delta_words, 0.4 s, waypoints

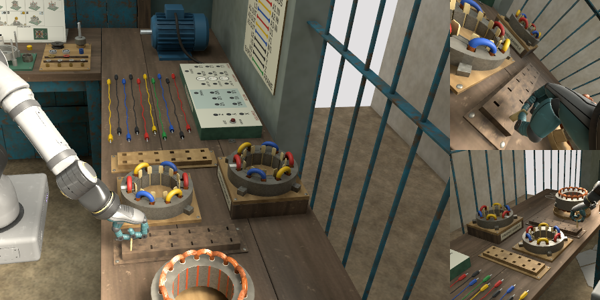R -155 784 837, 0 100 0, 98 0 20, 0, tips 15 31 91, 16 45 92, 5 37 62. Base. Camera 1637, 4 53 85, 100 -7 0

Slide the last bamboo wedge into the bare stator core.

R up 22 open 1t501507497i501495497m500500495 B500500500
